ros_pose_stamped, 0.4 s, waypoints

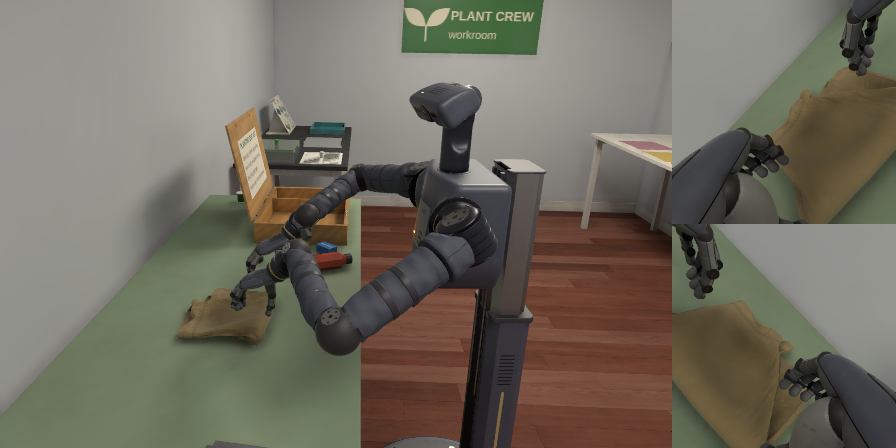R 535 -216 898, 13 3 -99, 97 20 13, 61, tips 15 9 124, 21 85 125, 4 85 126, -12 86 122, -27 88 109. L 546 -13 901, 12 -5 -99, -92 36 -13, 61, tips 15 -9 125, 21 -85 126, 4 -85 125, -12 -86 122, -28 -88 110. Base. Camera 382 1268 1588, -3 -94 -33, -100 3 2
right_pose: {position: {x: 0.5349, y: -0.2156, z: 0.8984}, orientation: {x: 0.631, y: 0.773, z: 0.051, w: 0.040}}
right_gripper: {position: 0.0611}
right_thumb: {thumb_x: 0.0151, thumb_y: 0.0088, thumb_z: 0.1242}
right_index: {index_x: 0.0212, index_y: 0.0850, index_z: 0.1254}
right_middle: {middle_x: 0.0039, middle_y: 0.0849, middle_z: 0.1255}
right_ring: {ring_x: -0.0124, ring_y: 0.0855, ring_z: 0.1215}
right_little: {little_x: -0.0274, little_y: 0.0880, little_z: 0.1095}
left_pose: {position: {x: 0.5460, y: -0.0127, z: 0.9008}, orientation: {x: -0.562, y: 0.825, z: -0.052, w: 0.036}}
left_gripper: {position: 0.0615}
left_thumb: {thumb_x: 0.0146, thumb_y: -0.0087, thumb_z: 0.1246}
left_index: {index_x: 0.0211, index_y: -0.0853, index_z: 0.1256}
left_middle: {middle_x: 0.0038, middle_y: -0.0850, middle_z: 0.1251}
left_ring: {ring_x: -0.0124, ring_y: -0.0856, ring_z: 0.1215}
left_little: {little_x: -0.0281, little_y: -0.0881, little_z: 0.1096}
base: {forward: 0.0000, left: 0.0000, turn_left: 0.000}

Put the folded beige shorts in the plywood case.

right_pose: {position: {x: 0.5288, y: -0.2174, z: 0.8784}, orientation: {x: 0.631, y: 0.773, z: 0.052, w: 0.041}}
right_gripper: {position: 0.0605}
right_thumb: {thumb_x: 0.0151, thumb_y: 0.0095, thumb_z: 0.1241}
right_index: {index_x: 0.0211, index_y: 0.0846, index_z: 0.1253}
right_middle: {middle_x: 0.0039, middle_y: 0.0848, middle_z: 0.1256}
right_ring: {ring_x: -0.0125, ring_y: 0.0855, ring_z: 0.1215}
right_little: {little_x: -0.0272, little_y: 0.0879, little_z: 0.1095}
left_pose: {position: {x: 0.5434, y: -0.0326, z: 0.8768}, orientation: {x: -0.582, y: 0.810, z: -0.057, w: 0.041}}
left_gripper: {position: 0.0619}
left_thumb: {thumb_x: 0.0147, thumb_y: -0.0085, thumb_z: 0.1246}
left_index: {index_x: 0.0211, index_y: -0.0856, index_z: 0.1256}
left_middle: {middle_x: 0.0038, middle_y: -0.0854, middle_z: 0.1252}
left_ring: {ring_x: -0.0123, ring_y: -0.0859, ring_z: 0.1215}
left_little: {little_x: -0.0281, little_y: -0.0891, little_z: 0.1096}
base: {forward: 0.0000, left: 0.0000, turn_left: 0.001}
